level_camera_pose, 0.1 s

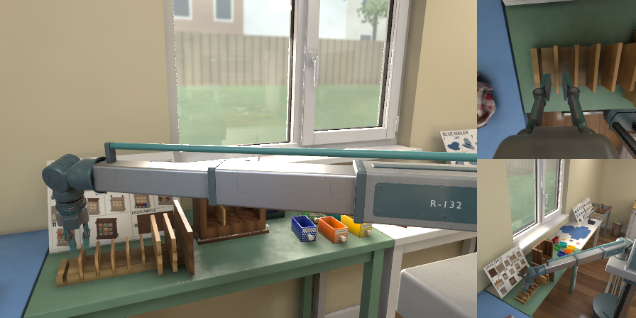R -430 423 810, -10 95 29, 94 0 33, 20. Base. Camera 1318, 0 23 97, 100 0 0
R392606452490595529594500533020 B500500500

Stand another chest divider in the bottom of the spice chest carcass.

R392607453
